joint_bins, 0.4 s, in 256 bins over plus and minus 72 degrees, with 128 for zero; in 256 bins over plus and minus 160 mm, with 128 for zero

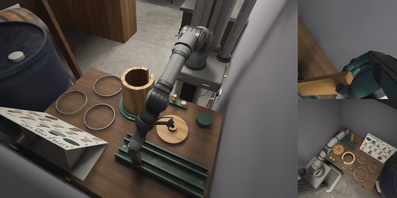R joints 5 56 3 49 -21 38 4, 708 -65 982, -1 -25 -97, 100 -1 0, 13, tips 13 25 104, 20 51 105, 5 51 105. Torso joints 575. Base. Camera 895 71 1557, -57 -25 -78, -42 91 2

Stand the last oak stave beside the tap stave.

129 126 130 121 129 138 123 0 129 132 126 128 126 127 128 125 127 128 128 128 128
